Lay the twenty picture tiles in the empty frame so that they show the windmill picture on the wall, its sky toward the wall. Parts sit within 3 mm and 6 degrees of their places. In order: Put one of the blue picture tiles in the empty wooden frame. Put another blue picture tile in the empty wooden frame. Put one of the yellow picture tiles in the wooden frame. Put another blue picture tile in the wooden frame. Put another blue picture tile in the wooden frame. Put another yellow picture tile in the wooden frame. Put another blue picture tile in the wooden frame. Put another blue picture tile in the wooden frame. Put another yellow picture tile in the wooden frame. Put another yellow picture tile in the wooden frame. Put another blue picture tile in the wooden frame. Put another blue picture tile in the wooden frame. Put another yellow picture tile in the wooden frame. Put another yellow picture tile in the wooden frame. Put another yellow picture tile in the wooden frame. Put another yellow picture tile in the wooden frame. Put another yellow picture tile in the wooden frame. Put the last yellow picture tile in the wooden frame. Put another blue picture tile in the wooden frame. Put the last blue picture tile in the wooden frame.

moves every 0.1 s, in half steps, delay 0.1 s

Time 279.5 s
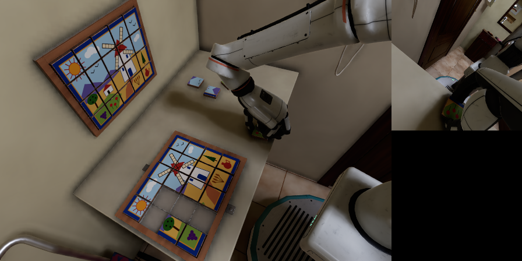C552 R546644359500600500592500462050t522532677i534603678m509603678r487557584l470558576e582528311

R501464498
R495466491t500517496r499501497l500501497
R485472477
R474476460r500502499l500501499
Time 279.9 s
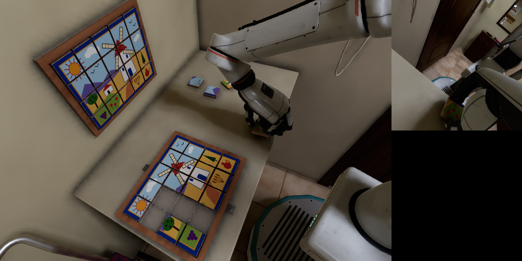C552 R545637358500600500592500462049t521532677i534603678m509603678r486558581l469559573e584527309

R463480444500502500500
R452486429500504500500
R447494420t501517497r499502499
R444500417499504502500
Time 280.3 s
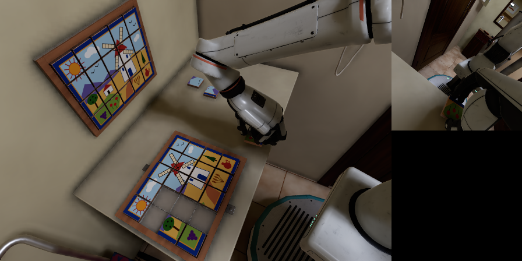C552 R535633345500600501592500460049t521532676i534603678m509603678r486560580l469559573e583526305

R445500418499504502500
R444498417499504502500
R444498417497504503500
R445500418496504502500
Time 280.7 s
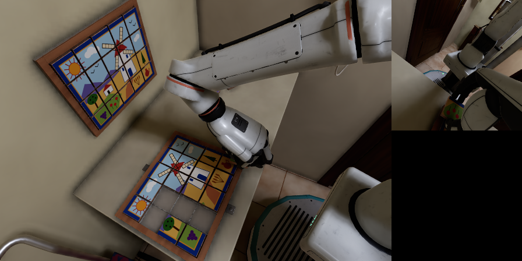C552 R524633329501600501591500458049t521532677i534603678m509603678r485561580l469560572e577528301

R444498417
R445498418497504503500
R445498418
R445498418497504503500
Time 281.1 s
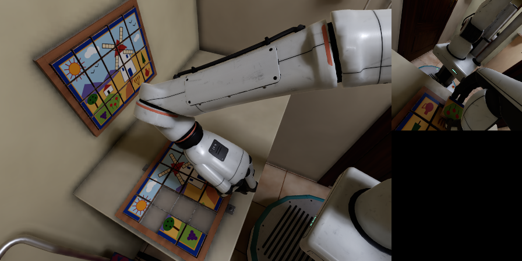C552 R509633309501600501589499455049t521532677i534603678m509603678r485561580l469560572e570531297

R446500421499504502500
R452506429
R460510441497502503500
R472510461
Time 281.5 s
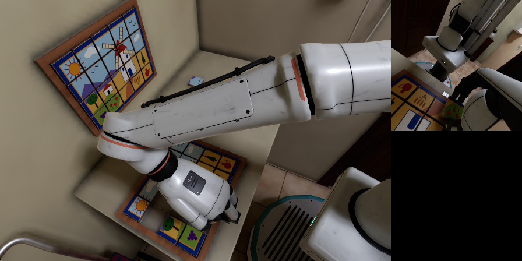C552 R498634294502600501589499454049t521532677i534603678m509603678r485561580l469560572e561535293

R485506477497502503500
R495502491
hold
hold
